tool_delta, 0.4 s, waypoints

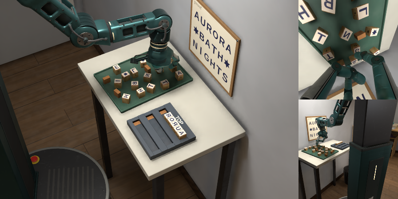R 22 1296 1316, 13 92 36, 29 -38 88, 39, tips 0 30 106, 24 14 152, -23 14 152. Base. Camera 1357, -2 74 67, 100 2 0

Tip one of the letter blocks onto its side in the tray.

R545595542499483543500t500500500i500501500m500500500 B500500500
